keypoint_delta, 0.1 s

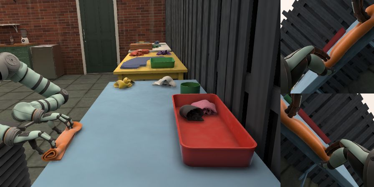R -344 414 713, 59 81 -3, 80 -59 -4, 29, tips 13 20 104, 18 61 106, 3 61 106. L -336 415 877, 60 80 -3, -80 60 4, 31, tips 12 -19 105, 18 -62 106, 3 -65 105. Base. Camera 425, -1 29 96, 100 4 0

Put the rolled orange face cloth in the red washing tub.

R503500500505495500491506500t500510500i500501499m500503499 L503500500504496500492506500t500493500i500502499m500500500 B500500500
